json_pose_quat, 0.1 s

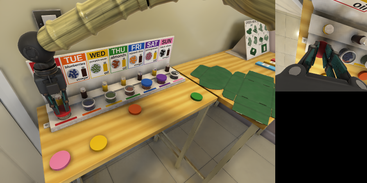R 860 200 934, 0 1 -100, -26 -97 -1, 22. Base. Camera 389 300 1328, 51 -60 -62, -73 -68 5
{"arm": {"position": [0.860, 0.200, 0.934], "rotation": [0.003, -0.991, 0.130, -0.002], "gripper": 0.022}, "base": [0.000, 0.000, 0.000]}

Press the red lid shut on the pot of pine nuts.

{"arm": {"position": [0.860, 0.200, 0.924], "rotation": [0.003, -0.992, 0.130, 0.000]}}
